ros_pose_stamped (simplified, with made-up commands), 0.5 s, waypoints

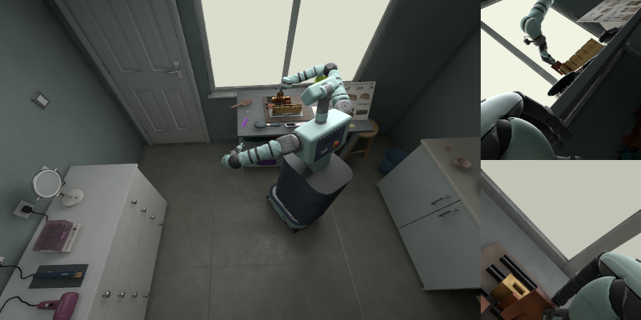R 625 -196 934, 7 -3 -100, 84 -54 7, 0, tips 13 32 105, 14 45 106, 6 38 53. L 462 296 706, 35 -61 -71, -24 68 -69, 18, tips 13 -24 105, 18 -55 105, 3 -55 106. Base. Camera -398 812 1996, 49 -28 -82, -54 -84 -4
right_pose: {position: {x: 0.6253, y: -0.1957, z: 0.9341}, orientation: {x: 0.877, y: 0.480, z: 0.022, w: 0.030}}
right_gripper: {position: 0.0000}
right_thumb: {thumb_x: 0.0127, thumb_y: 0.0321, thumb_z: 0.1045}
right_index: {index_x: 0.0136, index_y: 0.0449, index_z: 0.1059}
right_middle: {middle_x: 0.0057, middle_y: 0.0377, middle_z: 0.0527}
left_pose: {position: {x: 0.4624, y: 0.2955, z: 0.7061}, orientation: {x: -0.180, y: 0.908, z: -0.358, w: 0.124}}
left_gripper: {position: 0.0182}
left_thumb: {thumb_x: 0.0129, thumb_y: -0.0239, thumb_z: 0.1047}
left_index: {index_x: 0.0175, index_y: -0.0547, index_z: 0.1054}
left_middle: {middle_x: 0.0029, middle_y: -0.0548, middle_z: 0.1057}
base: {forward: 0.0000, left: 0.0000, turn_left: 0.000}

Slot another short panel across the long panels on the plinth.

right_pose: {position: {x: 0.6111, y: -0.1836, z: 0.9520}, orientation: {x: 0.941, y: 0.337, z: 0.015, w: 0.036}}
right_thumb: {thumb_x: 0.0144, thumb_y: 0.0411, thumb_z: 0.1015}
right_index: {index_x: 0.0151, index_y: 0.0356, index_z: 0.1026}
right_middle: {middle_x: 0.0057, middle_y: 0.0378, middle_z: 0.0527}
left_pose: {position: {x: 0.4626, y: 0.2956, z: 0.7059}, orientation: {x: -0.180, y: 0.908, z: -0.357, w: 0.124}}
left_gripper: {position: 0.0183}
left_thumb: {thumb_x: 0.0128, thumb_y: -0.0242, thumb_z: 0.1046}
left_index: {index_x: 0.0176, index_y: -0.0553, index_z: 0.1052}
left_middle: {middle_x: 0.0029, middle_y: -0.0547, middle_z: 0.1057}
base: {forward: 0.0000, left: -0.0002, turn_left: 0.000}
